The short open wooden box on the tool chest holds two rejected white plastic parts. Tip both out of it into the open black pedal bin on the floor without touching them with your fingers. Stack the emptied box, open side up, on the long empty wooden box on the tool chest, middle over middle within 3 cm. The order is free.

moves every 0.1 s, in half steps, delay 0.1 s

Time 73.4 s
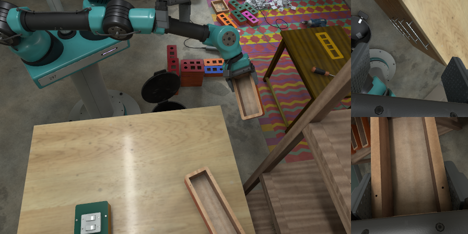C559 R566693395545571445414551497079 L499634416506589454437468430094

R482458397467492513500
R478464395471492514500
R476472395473492514500
R473476393475492514500
R469480395479490516500
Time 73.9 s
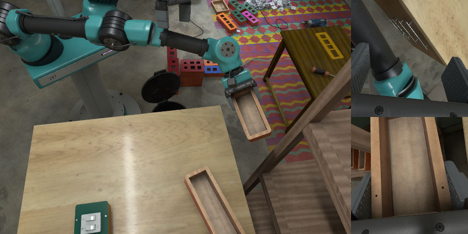C559 R560684370541561432410538479079 L499634416506589454437468430094

R467484399483490516500
R462484396485492517500
R459492397487490518500
R456492400489490517500
R449496404491490518500
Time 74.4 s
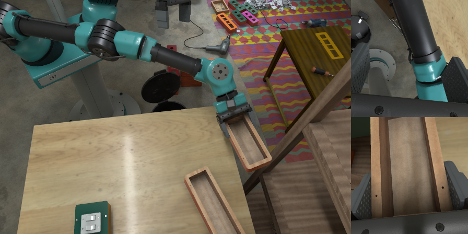C559 R549680339538557427408517465079 L499634416506589454437468430094

R449500410491490518500
R451500418493492514500
R456504431494494513500
R468502453495494511500
R476502468496496507500
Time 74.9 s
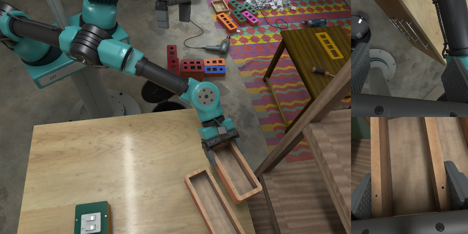C559 R537681319536558427410502457079 L499634416506589454437468430094

R488500483
hold
hold
hold
R491500487
R482500469
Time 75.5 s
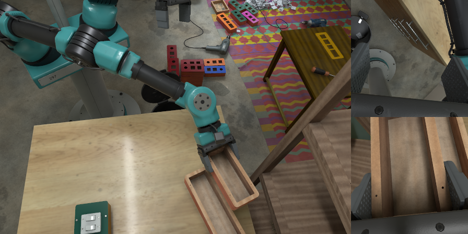C559 R535681317535558427410500457079 L499634416506589454437468430094

R468500451
R464502442
R464510442
R469524449
R482530469
